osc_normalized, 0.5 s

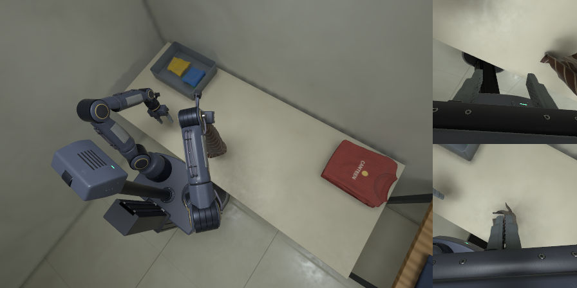R 381 -61 553, 38 22 -90, 53 -85 2, 2. L 324 266 245, -13 -31 -94, 48 -85 22, 66. Base. Camera 151 -401 1341, 19 27 -94, 56 -82 -13

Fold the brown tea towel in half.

[0.104, 0.011, 0.099, 0.051, -0.052, 0.354, 0.98, 0.204, -0.011, -0.029, -0.150, 0.020, 0.412, -0.20, 0.000, 0.000, 0.000]
